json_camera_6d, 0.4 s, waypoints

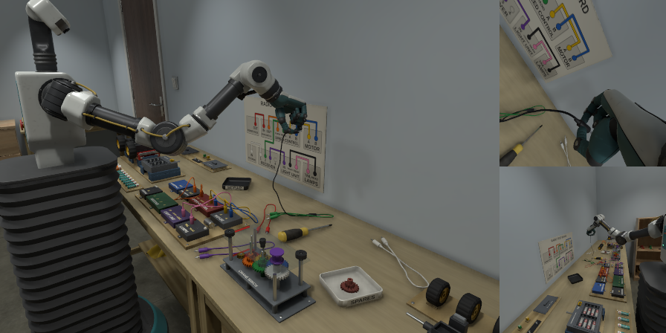R 142 -98 1026, 31 95 3, 71 -26 66, 0, tips 18 36 106, 18 56 108, 6 45 62, -10 43 56, -22 42 51. Base. Camera 533, -3 -95 -31
{"arm": {"position": [0.142, -0.098, 1.026], "rotation": [-0.632, 0.185, 0.752, 0.708, -0.256, 0.658], "gripper": 0.000, "thumb": [0.018, 0.036, 0.106], "index": [0.018, 0.056, 0.108], "middle": [0.006, 0.045, 0.062], "ring": [-0.010, 0.043, 0.056], "little": [-0.022, 0.042, 0.051]}, "base": [0.000, 0.000, 0.000]}

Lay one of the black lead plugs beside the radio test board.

{"arm": {"position": [0.137, -0.214, 0.989], "rotation": [-0.536, 0.233, 0.811, 0.714, -0.387, 0.583], "gripper": 0.000, "thumb": [0.019, 0.048, 0.099], "index": [0.021, 0.044, 0.101], "middle": [0.006, 0.045, 0.062], "ring": [-0.010, 0.043, 0.056], "little": [-0.021, 0.041, 0.051]}, "base": [0.000, 0.000, 0.000]}
